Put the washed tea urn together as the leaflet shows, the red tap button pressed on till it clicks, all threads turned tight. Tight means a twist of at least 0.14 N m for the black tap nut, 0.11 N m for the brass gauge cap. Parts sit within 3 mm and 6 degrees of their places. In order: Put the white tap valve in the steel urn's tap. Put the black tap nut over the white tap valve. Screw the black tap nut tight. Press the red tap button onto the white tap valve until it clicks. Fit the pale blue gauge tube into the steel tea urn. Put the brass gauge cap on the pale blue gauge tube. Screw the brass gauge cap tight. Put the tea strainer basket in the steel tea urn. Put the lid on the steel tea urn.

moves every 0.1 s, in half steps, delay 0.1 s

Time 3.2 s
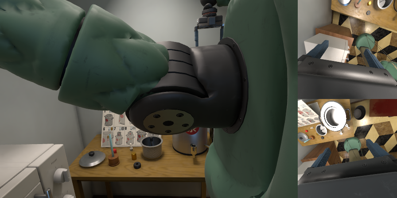C514 R578491468500600500600500493110e692455415 L420502409500600500600500493110e395447285

R504452497e491460507 L502452498e494458515
R504458497e491462507 L503454495e494460515
R504458497e491462507 L503454495e494460515
R502458498e491464507 L504458497e494460515
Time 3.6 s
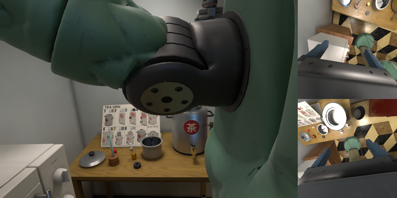C514 R578482468500600500600500493110e692446415 L420493409500600500600500493110e395438284

R502464498e491466509 L502464498e495462517
R501472496e493472509 L502472498e493468517
R503480495e493482507 L502478498e492478515
R504490497
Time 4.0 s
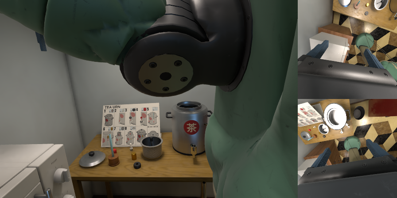C514 R578476468500600500600500493110e692438415 L419487409500600500600500493110e394430285

hold
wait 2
L503494495
hold
B500495495
